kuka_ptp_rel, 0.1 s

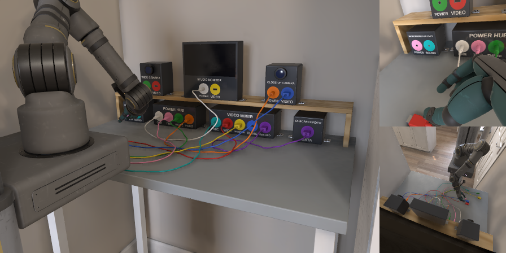R joints -46 51 -44 127 -43 -71 102, 467 160 87, 1 79 -61, 100 -4 -3, 16, tips 13 19 105, 13 58 105, 5 37 63. Torso joints 581. Base. Camera -371 -559 363, 84 46 -28, 48 -88 -3

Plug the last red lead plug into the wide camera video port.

PTP_REL {A1 0.76, A2 1.46, A3 1.13, A4 -0.73, A5 1.03, A6 -0.42, A7 -0.80}
GRIP(15.7)
